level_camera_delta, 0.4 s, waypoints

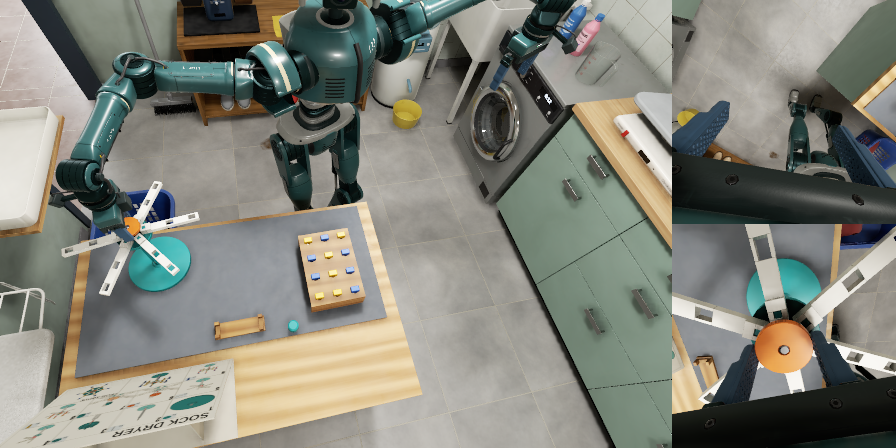R -462 815 427, 0 100 0, -38 0 93, 57. L 511 608 809, 0 100 0, -80 0 -60, 110. Base. Camera 1070, 6 87 49, 100 -7 0

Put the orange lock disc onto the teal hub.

R500510500500500499490 B500500500
